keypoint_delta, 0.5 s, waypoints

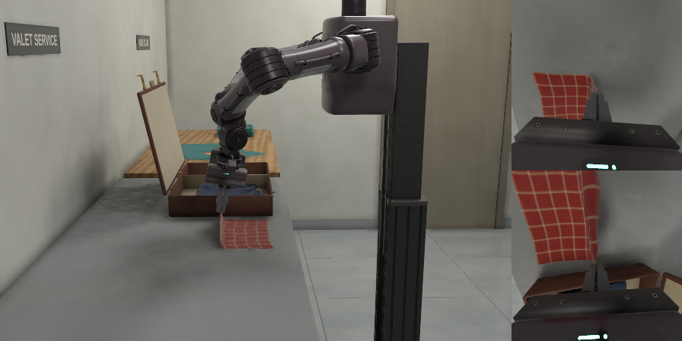R -110 452 1832, -18 98 -1, -98 -18 -3, 2. L -102 452 1588, -18 98 -1, -98 -18 -2, 2. Base. Camera 571, 0 21 98, 100 0 0

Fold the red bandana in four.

R545508501474495500483494500 L545508501484494498474495498 B500500500
